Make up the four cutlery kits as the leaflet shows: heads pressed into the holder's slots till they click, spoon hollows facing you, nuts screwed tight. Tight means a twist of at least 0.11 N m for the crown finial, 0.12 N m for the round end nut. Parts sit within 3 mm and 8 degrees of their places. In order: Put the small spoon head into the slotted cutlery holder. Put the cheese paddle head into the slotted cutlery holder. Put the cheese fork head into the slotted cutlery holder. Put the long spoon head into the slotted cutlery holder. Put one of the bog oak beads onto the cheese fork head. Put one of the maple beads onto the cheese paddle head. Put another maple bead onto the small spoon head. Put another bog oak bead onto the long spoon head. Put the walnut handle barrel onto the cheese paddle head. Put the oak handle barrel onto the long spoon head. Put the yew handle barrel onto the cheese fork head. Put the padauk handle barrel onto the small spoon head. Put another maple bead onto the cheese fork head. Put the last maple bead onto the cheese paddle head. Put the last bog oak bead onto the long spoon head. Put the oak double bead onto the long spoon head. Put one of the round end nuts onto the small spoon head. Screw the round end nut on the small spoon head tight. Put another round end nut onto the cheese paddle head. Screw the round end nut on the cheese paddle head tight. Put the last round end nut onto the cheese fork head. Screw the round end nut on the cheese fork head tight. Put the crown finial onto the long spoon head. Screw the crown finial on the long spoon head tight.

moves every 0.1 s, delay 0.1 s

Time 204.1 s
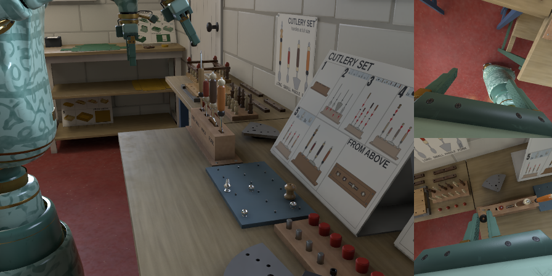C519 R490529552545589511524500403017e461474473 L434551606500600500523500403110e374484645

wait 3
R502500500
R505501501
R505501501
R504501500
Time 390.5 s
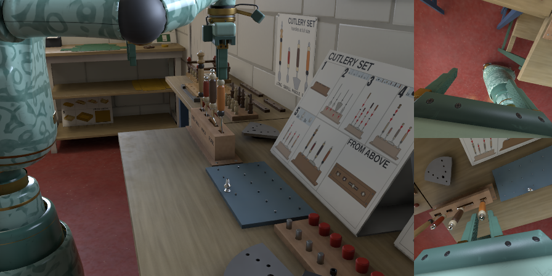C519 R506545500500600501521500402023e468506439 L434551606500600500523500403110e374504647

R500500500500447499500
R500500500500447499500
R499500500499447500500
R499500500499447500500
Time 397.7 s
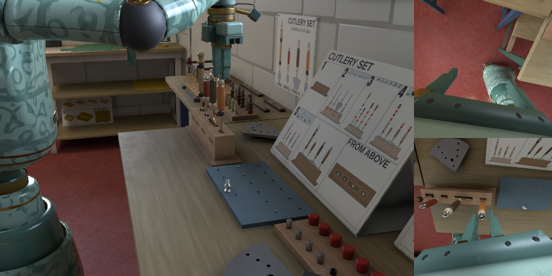C519 R506545500501600501558500419023e468509440 L434551606500600500523500403110e374504647

R500499500499447499500
R499500500500446500500
R499500500500450500500
R500500500499469500500
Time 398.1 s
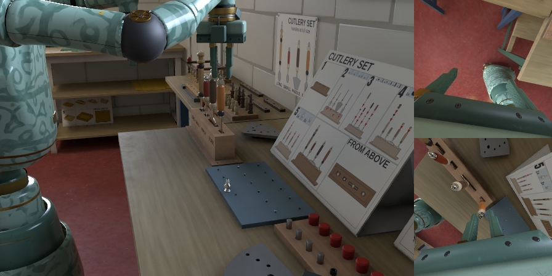C519 R506544500501600501599499487023e468515443 L434551606500600500523500403110e374504647

hold
R500499500500499499500
R499499500
hold
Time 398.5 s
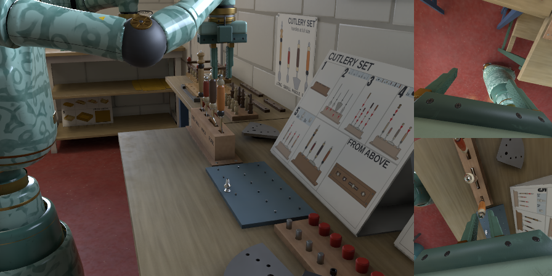C519 R507545500501600501599499515023e467517444 L434551606500600500523500403110e374504647

R499499500500504500477
R500499500500522501500
R500500499501541501500
R499500499501549500500
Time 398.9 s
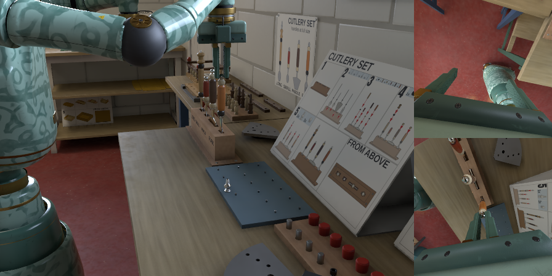C519 R506545500501600500600499501011e468515443 L434551606500600500523500403110e374504647

R499500500500550500500
R500501500500551501500
R500501500501551501500
R499502500501550500500
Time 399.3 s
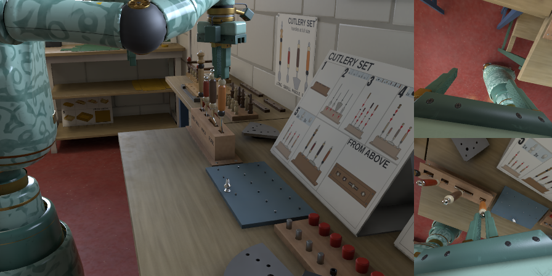C519 R507545500501600500572500431011e468509440 L434551606500600500523500403110e374504647

R499502499501550500500
R499501499501550501500
R500501500500550501500
R500501500500550501500
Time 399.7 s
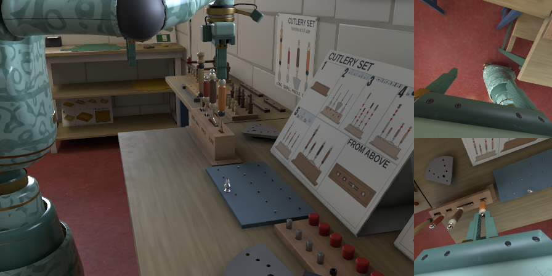C519 R506545500501600501494501400011e468501438 L434551606500600500523500403110e374504647

R500501499501550501500
R500501499501550501500
R499501499500550501500
R499501500500551500500
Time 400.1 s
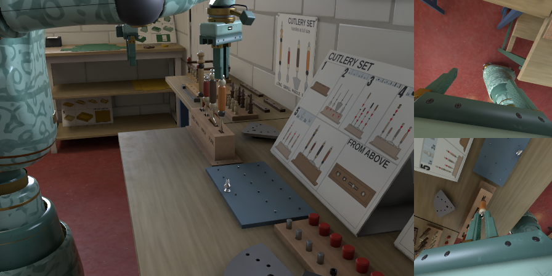C519 R507545500501600501433501426011e468497438 L434551606500600500523500403110e374504647

R499501500500550500500
R499500499500550501500
R499500499500551501500
R499501500500551501500
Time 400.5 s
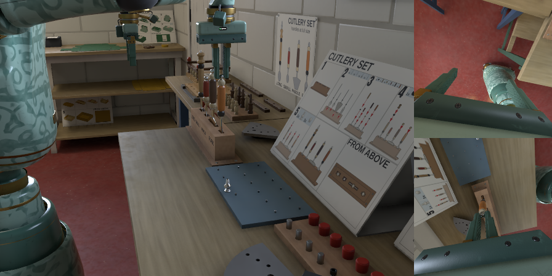C519 R507545500501600501400501494011e467491437 L434551606500600500523500403110e374504647

R499501500501548501500
R499501500501536501500
R500500500499484500500
hold
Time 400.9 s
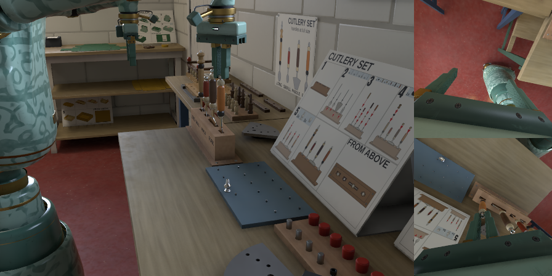C519 R506545500501600501419500558011e466486438 L434551606500600500523500403110e374504647

hold
hold
hold
R500500500500496500512
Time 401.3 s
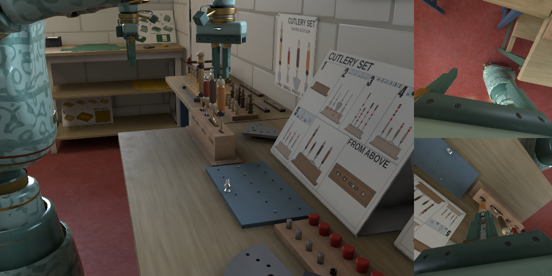C519 R507545500501600500407501537011e467488438 L434551606500600500523500403110e374504647

R500500500500490500500
R499499500500473499500
R499499499500456499500
R500500499500449499500
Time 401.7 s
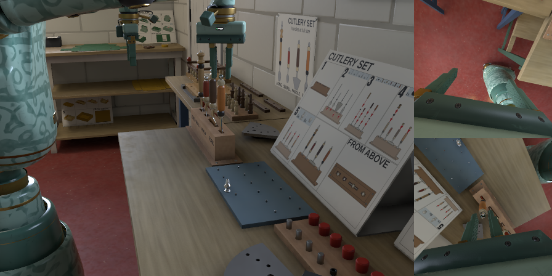C519 R506544500501600500400501498023e467491438 L434551606500600500523500403110e374504647

R500500500500448500500
R500499500499448500500
R499499500499448499500
R499500500500448499500
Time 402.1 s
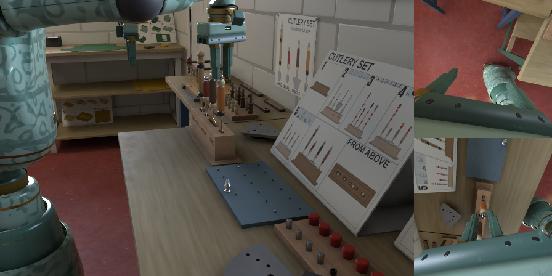C519 R507544500501600500425501434023e468496438 L434551606500600500523500403110e374504647

R500500499500448500500
R500500499499448500500
R499500500500448499500
R499500500500448499500
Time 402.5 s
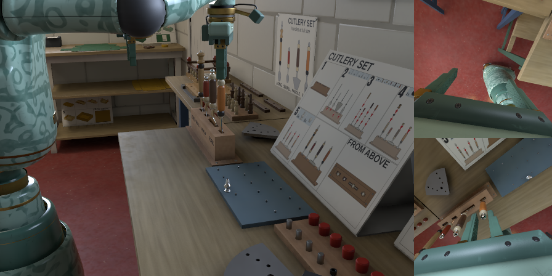C519 R506545500501600501506501400023e468504439 L434551606500600500523500403110e374504647

R500500500499448499500
R500500500499447500500
R500500500499448500500
R499499500500448500500
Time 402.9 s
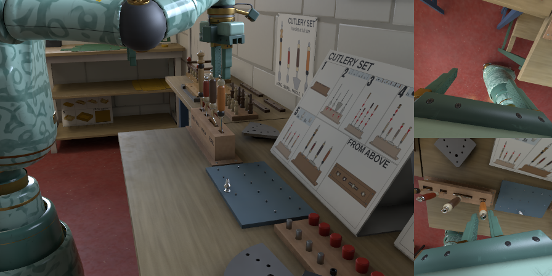C519 R507545500501600500569499428023e468508440 L434551606500600500523500403110e374504647

R499499500500447500500
R500500500499448499500
R500500500499452499500
R499500500500470500500
